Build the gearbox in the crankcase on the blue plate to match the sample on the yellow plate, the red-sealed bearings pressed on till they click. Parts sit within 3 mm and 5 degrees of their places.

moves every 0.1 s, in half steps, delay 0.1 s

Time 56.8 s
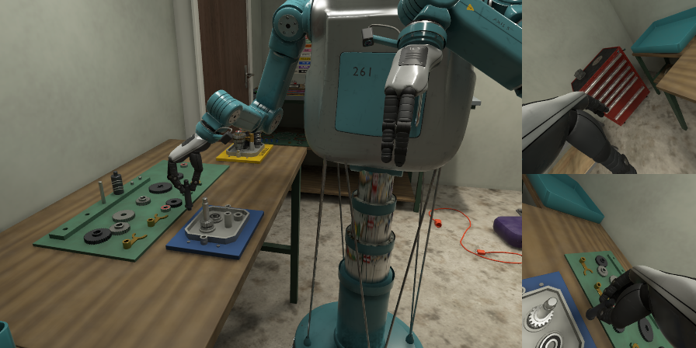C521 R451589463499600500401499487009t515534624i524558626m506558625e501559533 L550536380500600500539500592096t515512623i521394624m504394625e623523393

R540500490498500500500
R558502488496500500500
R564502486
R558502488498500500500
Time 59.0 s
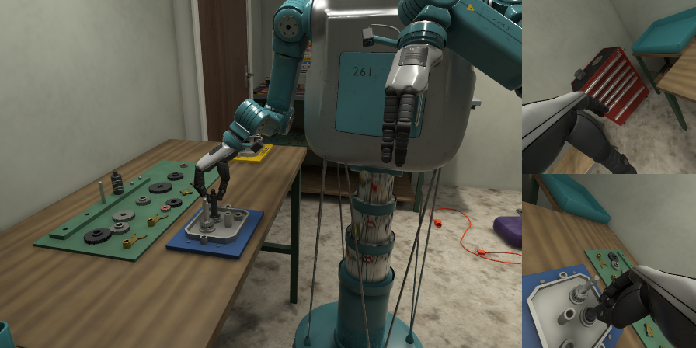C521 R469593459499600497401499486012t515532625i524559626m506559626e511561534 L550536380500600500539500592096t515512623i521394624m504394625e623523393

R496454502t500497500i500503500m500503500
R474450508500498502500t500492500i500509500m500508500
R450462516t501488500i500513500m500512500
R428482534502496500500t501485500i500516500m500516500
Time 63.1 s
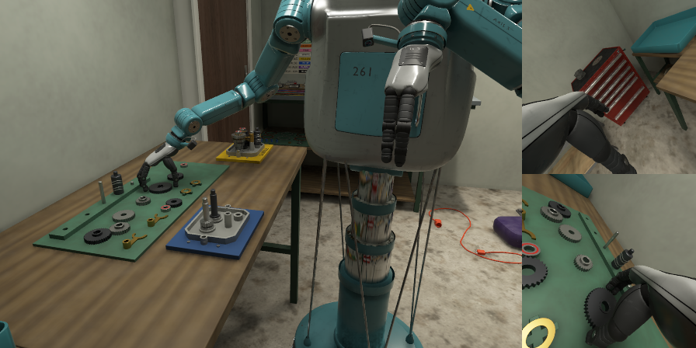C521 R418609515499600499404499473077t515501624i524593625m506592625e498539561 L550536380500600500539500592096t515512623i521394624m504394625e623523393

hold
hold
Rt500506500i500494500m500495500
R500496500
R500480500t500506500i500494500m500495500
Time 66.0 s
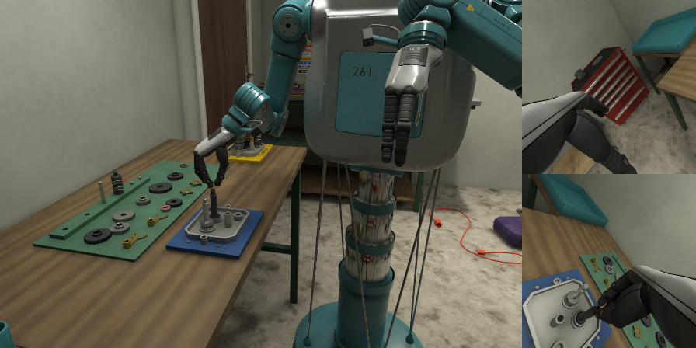C521 R468584459499600500401499486003t515535624i524552626m506553626e506561531 L550536380500600500539500592096t515512623i521394624m504394625e623523393

R458488514500498500500t500487500i500519500m500518500
R434494530500496500500t500484500i500519499m500518500
R420506548500496500500t500483500i500518499m500518500
R420516568500496500500t500482500i500518500m500518500
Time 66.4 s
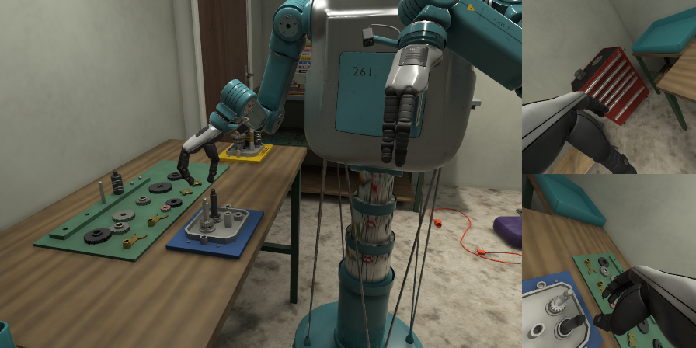C521 R456583465499600500401499484043t515518625i524576625m506576626e502558536 L550536379500600500539500592096t515512623i521394624m504394625e623523393

R428522582498494500500t500483500i500517500m500517500e496458582
R434526590498494502500e504454584
R434526590500494502500e508454572
R436526590500494500500e508456560
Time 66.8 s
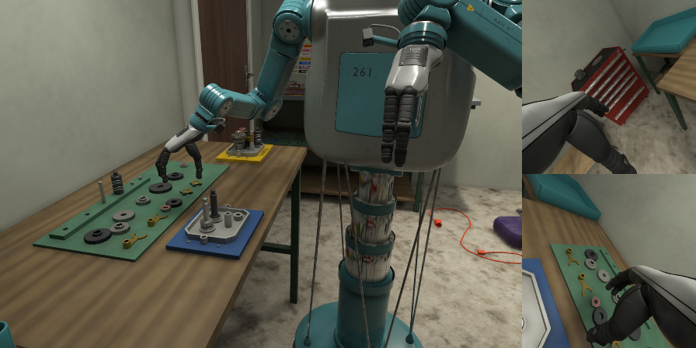C521 R442588483499600500402499480076t515502625i524592625m506593626e502549552 L550536380500600500539500592096t515512623i521394624m504394625e623523393

R436526590500494500500t500499500e506458552
R436528590500496502500e502460546
R436526588500496502500
R438526586500496502500
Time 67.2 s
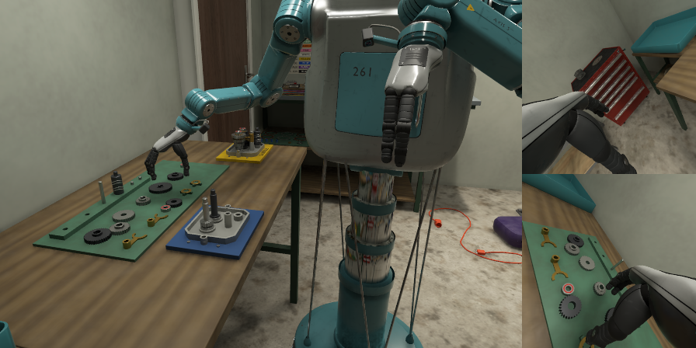C521 R428594501499600500403499476077t515501625i524593625m506593626e501540561 L550536380500600500539500592096t515512623i521394624m504394625e623523393

R440524582500494502500
R452520568
R464514550500498500500
R482508526
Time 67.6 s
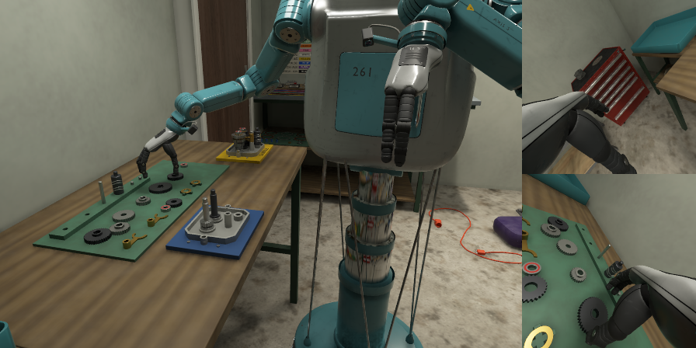C521 R418598515499600499404499473077t515501625i524593625m506593626e498534565 L550536380500600500539500592096t515512623i521394624m504394625e623523393

hold
R500500500
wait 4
R502502498
hold
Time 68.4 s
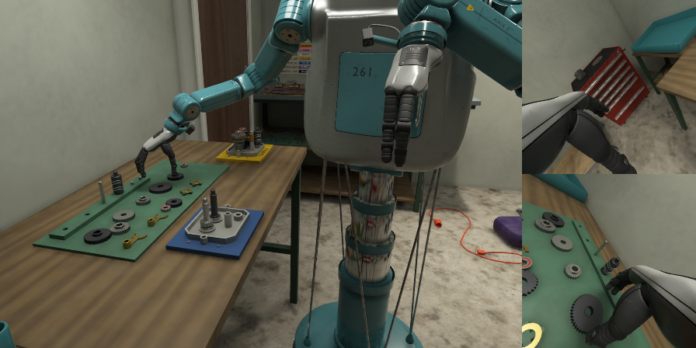C521 R417598516499600500404499473077t515501625i524593625m506593626e498534565 L550536380500600500539500592096t515512623i521394624m504394625e623523393

hold
hold
R500526494
R502550490
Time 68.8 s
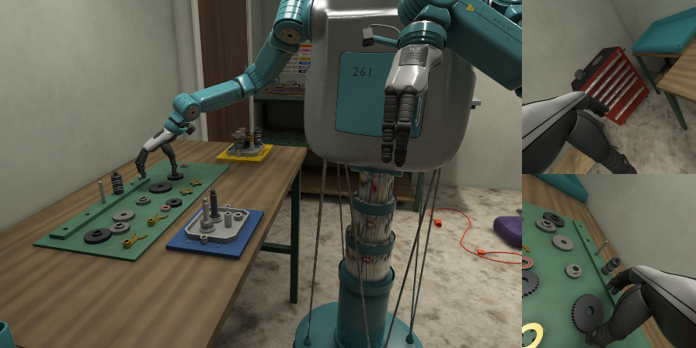C521 R417600516499600500404499473077t515501625i524593625m506593626e498535565 L550536380500600500539500592096t515512623i521394624m504394625e623523393

R502554492
R502544496
R500526498
hold
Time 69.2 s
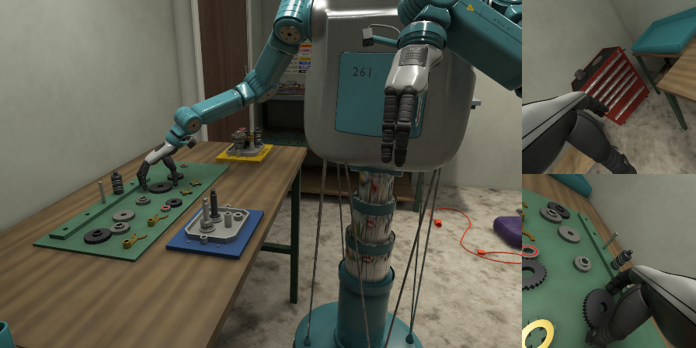C521 R418609515499600500404499473077t515501625i524593625m506593626e498539561 L550536380500600500539500592096t515512623i521394624m504394625e623523393

R500500500
R500500500500498500500
hold
R500500500500500500500m500500499
Rt500504500i500495500m500496500
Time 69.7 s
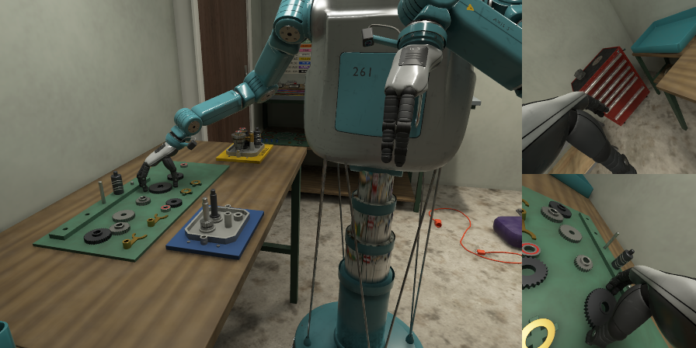C521 R417609515499600500404499473077t515501625i524593625m506593625e498539561 L550536380500600500539500592096t515512623i521394624m504394625e623523393

R500500500m500495500
Rt500504500i500495500m500495500
Rt500504500i500495500m500495500
Rt500504500i500495500m500495500
Rt500504500i500501500m501500500
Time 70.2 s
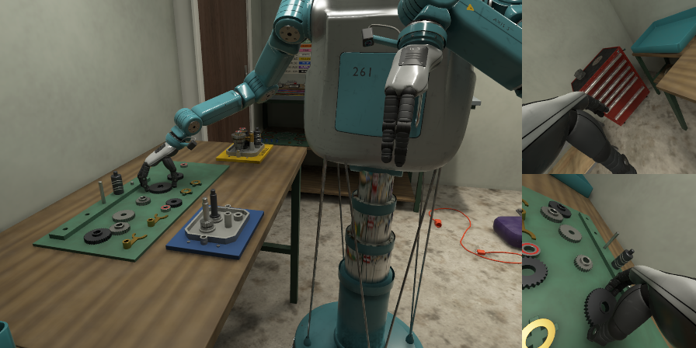C521 R418609515499600500404499473066t515506625i524587625m506587625e498539561 L550536380500600500539500592096t515512623i521394624m504394625e623523393

Rt500502500i500499500m500499500
Rt500506500i500497500m500497499
Rt500510500i499494500m500494499
hold
R500490500t501511500i499494500m500494500
R500470500
R508454488
R522450468500502500500
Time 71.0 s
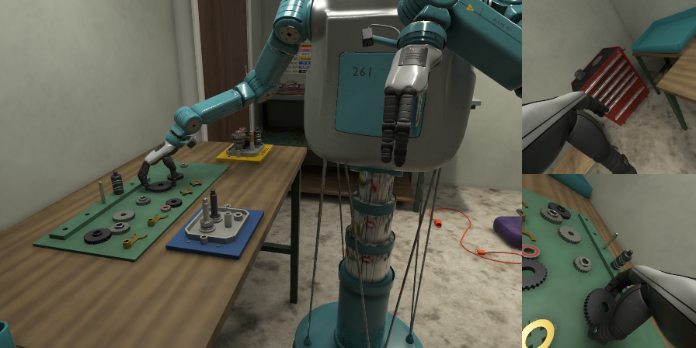C521 R418606515499600500404499473064t515507625i524585625m506585626e499538563 L550536380500600500539500592096t515512623i521394624m504394625e623523393

R538454446500504500500
R550458426500504500500
R556462416500504500500e512530476
R560464412500506500500e506532468
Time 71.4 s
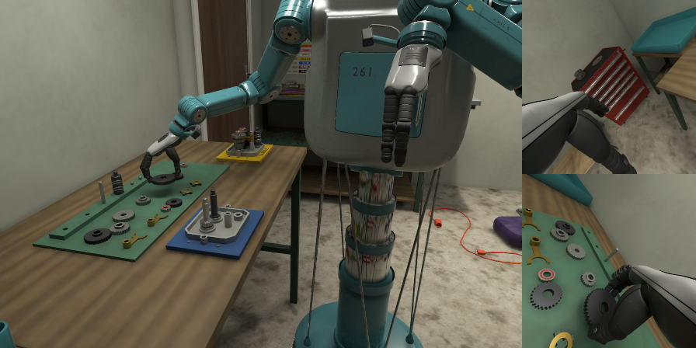C521 R426597502499600500403499475064t515506625i524585625m506585626e502542560 L550536380500600500539500592096t515512623i521394624m504394625e623523393

R560464412500506500500e500534462
R560464412500506500500e496536454
R560464414500506500500e490538448
R560464414500506498500
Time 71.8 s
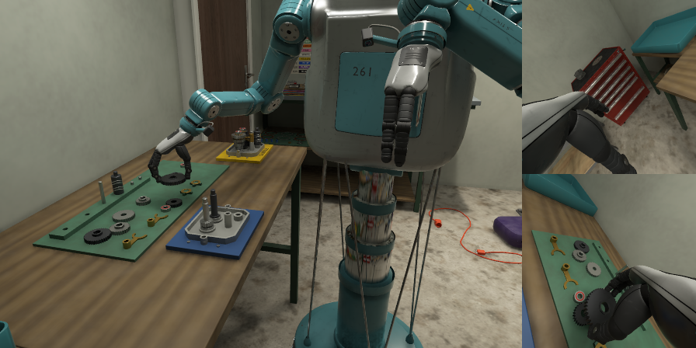C521 R439590484498600500402498480064t515506625i524585625m506585626e502550550 L550536380500600500539500592096t515512623i521394624m504394625e623523393

R564470418500504498500
R572476422500504500500
R580484432500504500500
R584490444500506498500
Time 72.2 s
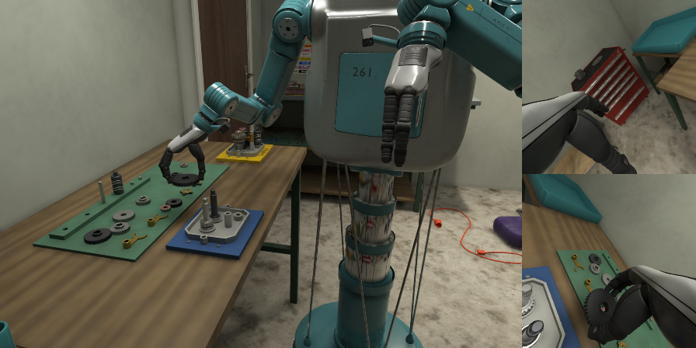C521 R453584468498600500401498484064t516506625i524585625m506585626e502558537 L550536380500600500539500592096t515512623i521394624m504394625e623523393

R576498456
R562504468500502500500t499511500i500495500m500495499e522514474
R540504482e514506488
R518502492e506502494
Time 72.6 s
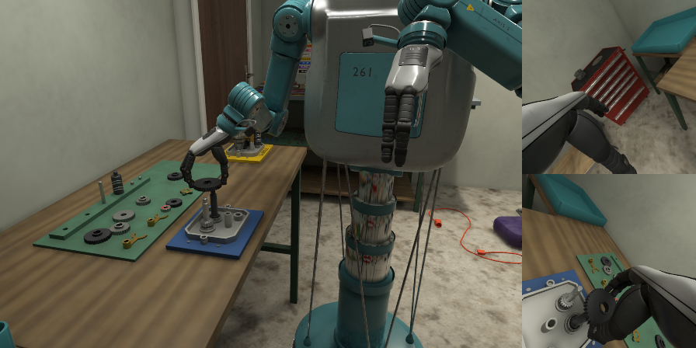C521 R467584460498600500401498486064t515506625i524585625m506585626e507561531 L550536379500600500539500592096t515512623i521394624m504394625e623523393

hold
R500500500
hold
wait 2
R500500500
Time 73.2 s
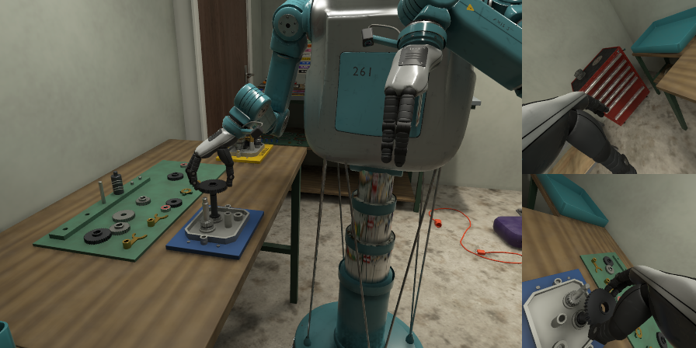C521 R469584459499600500401499486064t514507625i524585625m506585625e507561530 L550536380500600500539500592096t515512623i521394624m504394625e623523393

R498504500
R500510500
R500516500t501511500
R500518500
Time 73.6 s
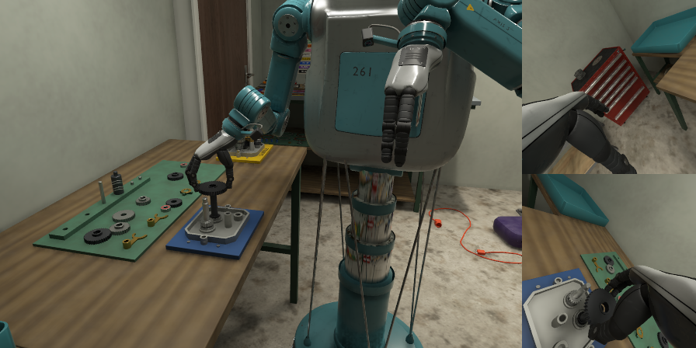C521 R468587459499600500401499486064t515507625i524585625m506585625e508561531 L550536380500600500539500592096t515512623i521394624m504394625e623523393

R500520500
R500526500
R500534500
R500542500
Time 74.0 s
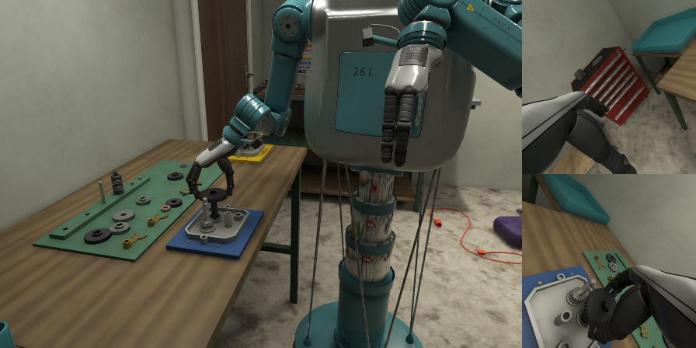C521 R468592459498600500401499486064t515507625i524585626m506585625e509561532 L550536380500600500539500592096t515512623i521394624m504394625e623523393

R502546500
R502546500
R500540500e502498506
R500524500
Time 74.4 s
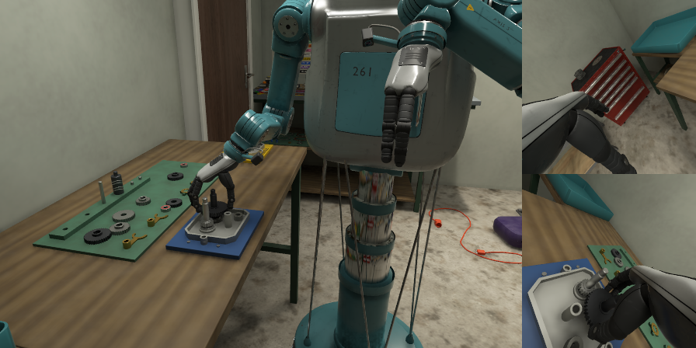C521 R468602459499600500401499486064t515507625i524585626m506586625e511561534 L550536380500600500539500592096t515512623i521394624m504394625e623523393

hold
hold
R500500500t501508500i499496500m500496500
Rt500503500i500499500m500499500
Rt500499500i500501500m500501500
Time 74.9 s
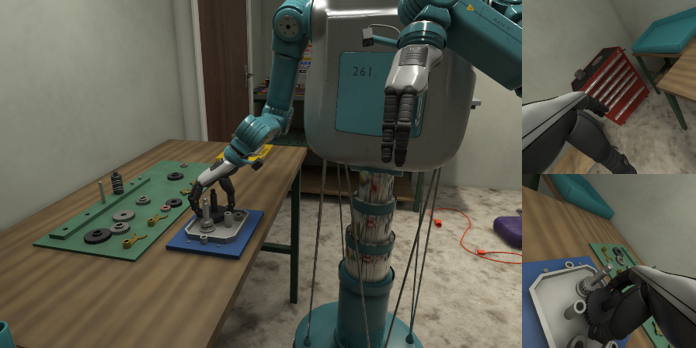C521 R468603459498600500401499486064t515507625i524585626m506586625e511561534 L550536380500600500539500592096t515512623i521394624m504394625e623523393

R500496500500498500500t500499500i500501500m500501500
R500476500t500498500i500502500m500502500
R500450500t500498500i500503500m500502500
R500432500i500504500m500504500
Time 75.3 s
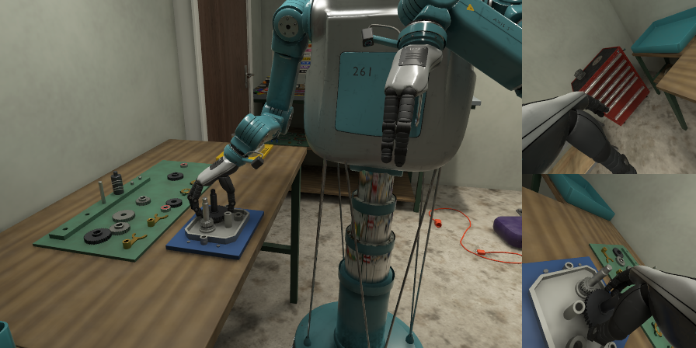C521 R468600459498600500401499485068t515505625i524587626m506588626e510561534 L550536380500600500539500592096t515512623i521394624m504394625e623523393

R498428502
R480434506e470498490
R458448512500498500500
R430476524500496500500
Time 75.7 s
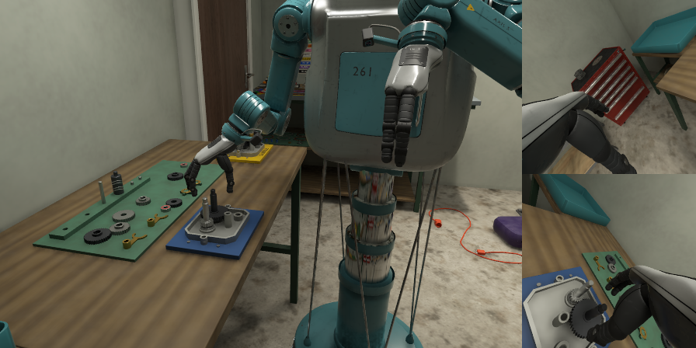C521 R466586460498600500401498485072t515503625i524591626m506591626e505560532 L550536379500600500539500592096t515512623i521394624m504394625e623523393

R410500536500494500500
R402516550500494500500
R404524558500494500500
R408530562500494500500e476468550
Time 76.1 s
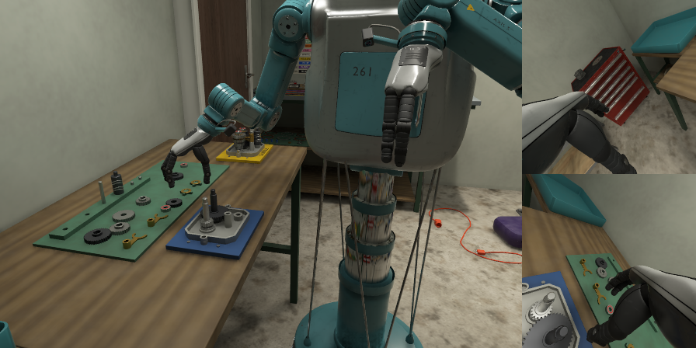C521 R448586468499600500402499481072t515503625i524591626m506591626e498555540 L550536380500600500539500592096t515512623i521394624m504394625e623523393

R410530562e476466544
R410530562500496502500
R410530562500494502500
R414530560500494500500
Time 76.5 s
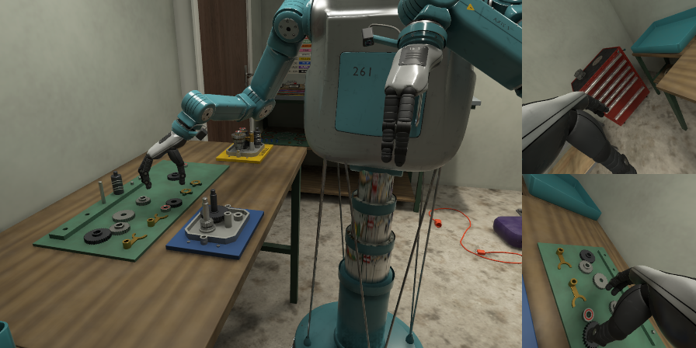C521 R429593480499600500403499477072t515503625i524591626m506591626e493548548 L550536380500600500539500592096t515512623i521394624m504394625e623523393

R418526554498494500500
R432522546
R450516534500498502500
R474508518
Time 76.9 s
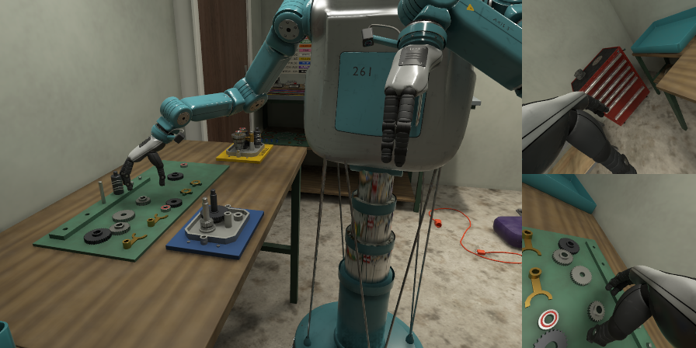C521 R413598491500600499403499474072t515503625i524591626m506591626e488544550 L550536380500600500539500592096t515512623i521394624m504394625e623523393

hold
R500500500
hold
hold
R502506498t500504500i500495500m500495500
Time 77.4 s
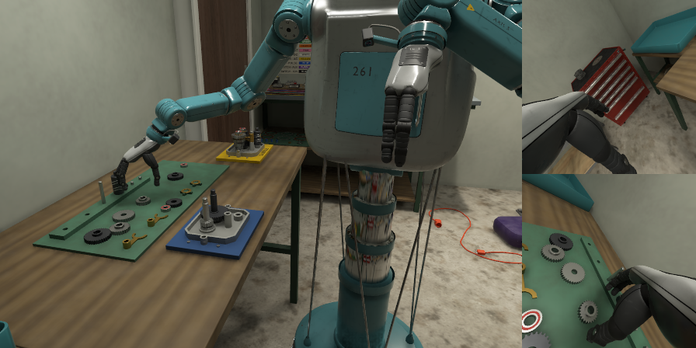C521 R411598492499600499404499474072t515503625i524591626m506591626e488544549 L550536380500600500539500592096t515512623i521394624m504394625e623523393

R502514496500498500500t500510500i500489500m500489500
R502516496t500510500i500489500m500488500
R502516496t500502500i500499500m500498500
R502516496t501518498i499492499m500491498
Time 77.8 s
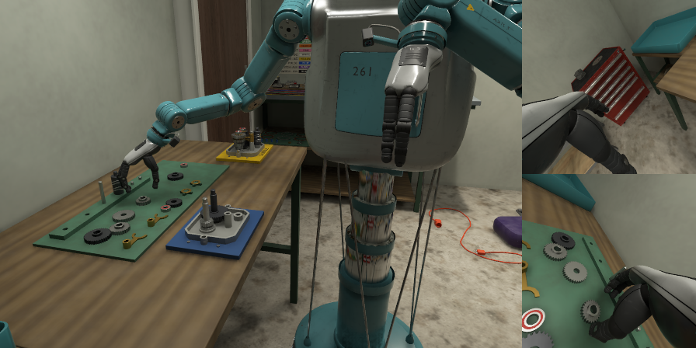C521 R411601492499600499404499473053t515512625i524580626m506580626e488545548 L550536380500600500539500592096t515512623i521394624m504394625e623523393

R500516494t500502500i500497500m500497500
R500520496i500499500m500499500
R502524496t500495500i500501500m500502500
R502528498t500499500m500501500
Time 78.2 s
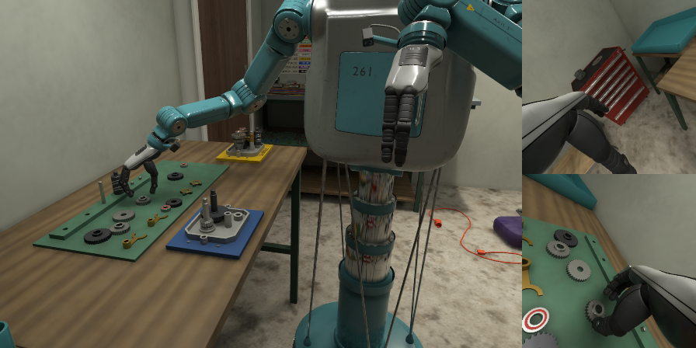C521 R411605491499600499404499473047t515516625i524578625m506578625e488546547 L550536380500600500539500592096t515512623i521394624m504394625e623523393

R500528500
R500520500
hold
hold
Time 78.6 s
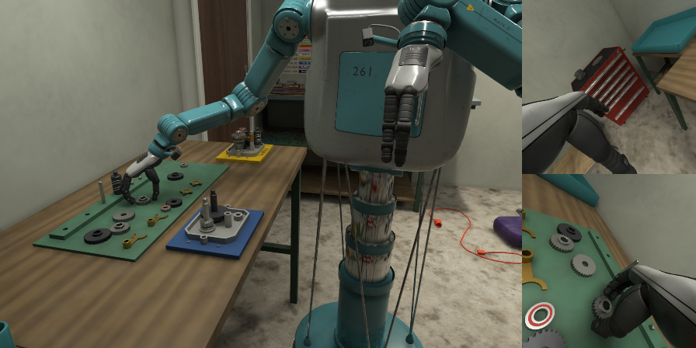C521 R411609491499600499404499473047t515516625i524578625m506578625e489548545 L550536380500600500539500592096t515512623i521394624m504394625e623523393

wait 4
R498500502
hold
hold
hold
Rt500505500i500495500m500495500
hold
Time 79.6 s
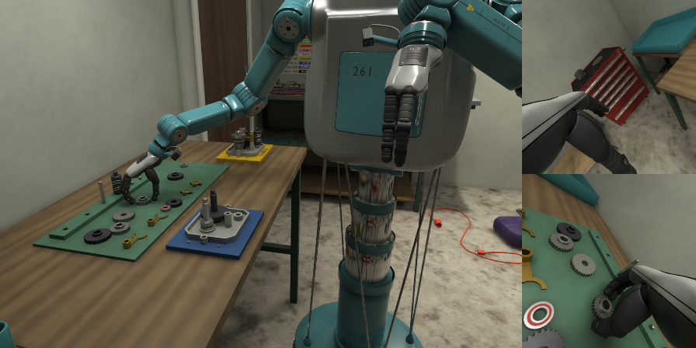C521 R411609491499600499404499473047t515516625i524577625m506578625e489547545 L550536380500600500539500592096t515512623i521394624m504394625e623523393

Rt500505500i500495500m500495500
Rt500505500i500496500m500495500
Rt500505500i500496500m500495500
Rt500500499i500501500m500495500
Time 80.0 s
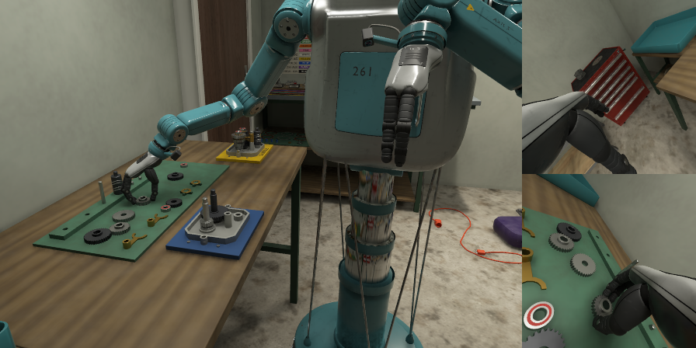C521 R411609491499600499404499473036t515521625i524572625m506572625e489547545 L550536380500600500539500592096t515512623i521394624m504394625e623523393

Rt500503499i500499500m500499500
Rt500508499i500497500m500498499
Rt500508499
Rt500506499i500498499
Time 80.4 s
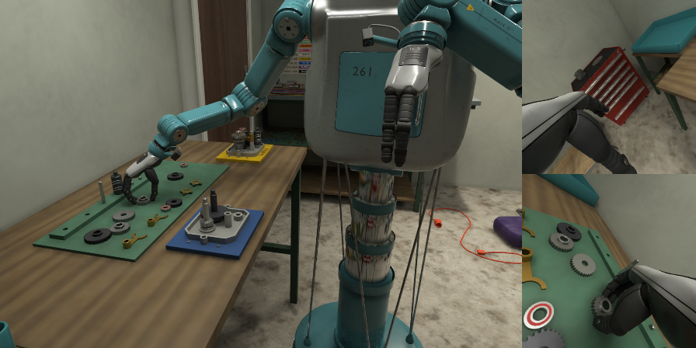C521 R411609491499600499404499473034t515522624i524572626m506571625e489547545 L550536380500600500539500592096t515512623i521394624m504394625e623523393

R500490500t501506499i499497499
R502470500
R512452488500502500500
R530448468500506500500m500497499e504502502
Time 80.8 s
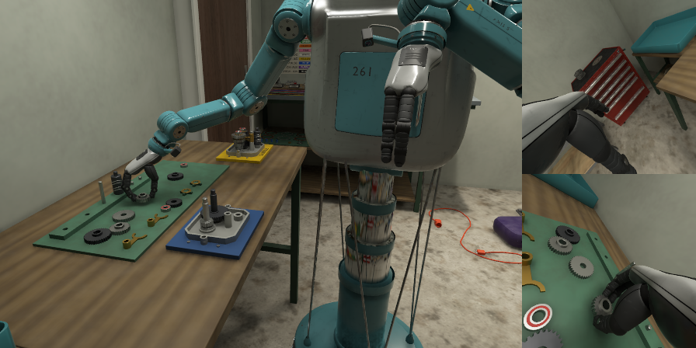C521 R412604490499600499404499473034t515522624i524572625m506571625e489547547 L550536380500600500539500592096t515512623i521394624m504394625e623523393

R550452446500510500500t500507499e510516488
R566456430500512500500t500508498i500496499e516526472
R574456422500514500500t500509498m500496498e516532458
R576458420500516500500t501509498i500495499e512534448
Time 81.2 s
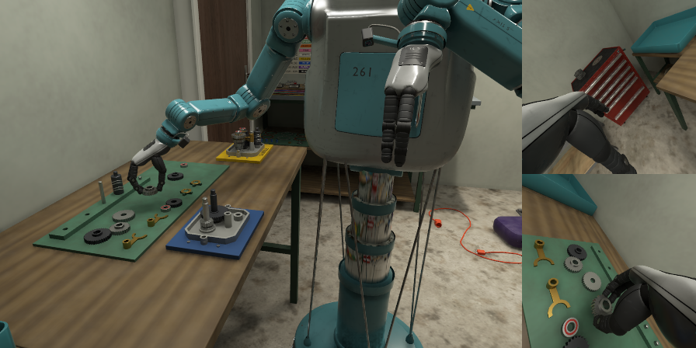C521 R425594477498600499402498481034t515522624i524572625m506571625e492551542 L550536380500600500539500592096t515512623i521394624m504394625e623523393

R578460420500516500500m500495499
R576458420500514500500
R580462424500514498500
R584470430500514498500
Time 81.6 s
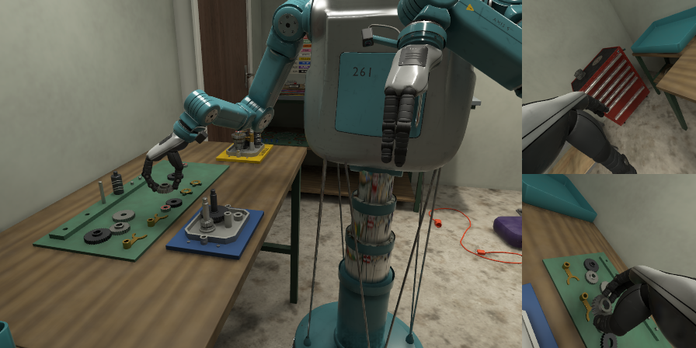C521 R441586461498600499400498492033t515522624i524571625m506570625e494558528 L550536380500600500539500592096t515512623i521394624m504394625e623523393

R588480436502514498500
R592490446502514500500e528520438
R586498456500510500500
R570504470500508498500
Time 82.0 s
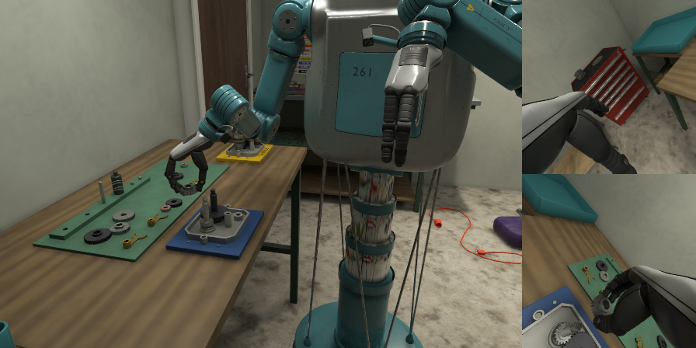C521 R459583449498600500400498502033t516522624i524571625m506570625e500563516 L550536379500600500539500592096t515512623i521394624m504394625e623523393

R544506482500504498500
R520504492
hold
R500500500
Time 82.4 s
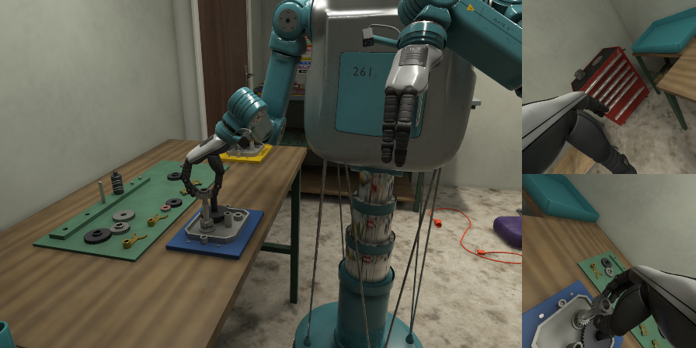C521 R465584447499600500400499504033t516522624i524571625m506570625e504564513 L550536380500600500539500592096t515512623i521394624m504394625e623523393

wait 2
R500502500
R502506500
R502512502
R500516500
